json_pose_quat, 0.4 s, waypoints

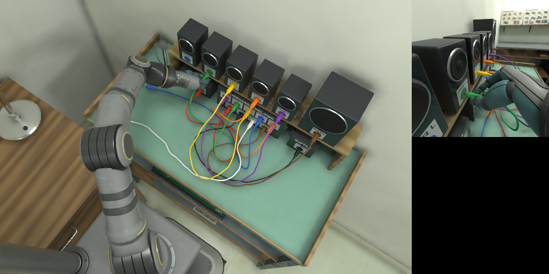R 573 169 177, 72 -8 -69, -5 -100 5, 1, tips 13 31 105, 13 52 106, 5 37 54. Base. Camera 111 -148 1062, 32 21 -92, 56 -83 0
{"arm": {"position": [0.573, 0.169, 0.177], "rotation": [0.035, 0.918, -0.014, 0.395], "gripper": 0.001, "thumb": [0.013, 0.031, 0.105], "index": [0.013, 0.052, 0.106], "middle": [0.005, 0.037, 0.054]}, "base": [0.000, 0.000, 0.000]}

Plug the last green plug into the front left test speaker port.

{"arm": {"position": [0.579, 0.169, 0.177], "gripper": 0.000, "thumb": [0.014, 0.038, 0.102], "index": [0.014, 0.044, 0.103]}}
